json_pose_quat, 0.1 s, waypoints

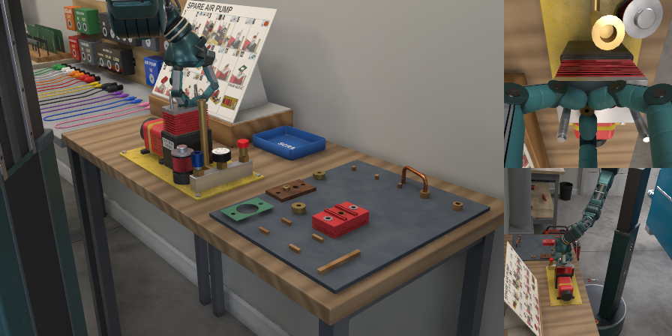R 77 537 138, 0 0 -100, -99 -15 0, 10, tips 0 -11 136, 8 4 136, -17 10 136. Base. Camera 253 -648 468, -3 93 -38, 100 2 -3
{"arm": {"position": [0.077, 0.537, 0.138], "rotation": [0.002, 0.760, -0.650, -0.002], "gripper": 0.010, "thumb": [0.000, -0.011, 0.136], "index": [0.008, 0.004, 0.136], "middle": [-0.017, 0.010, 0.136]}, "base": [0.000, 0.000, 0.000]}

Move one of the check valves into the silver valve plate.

{"arm": {"position": [0.078, 0.537, 0.139], "rotation": [0.002, 0.759, -0.651, -0.002], "gripper": 0.000, "thumb": [0.000, -0.010, 0.135], "index": [0.004, 0.004, 0.133], "middle": [-0.013, 0.008, 0.133]}}
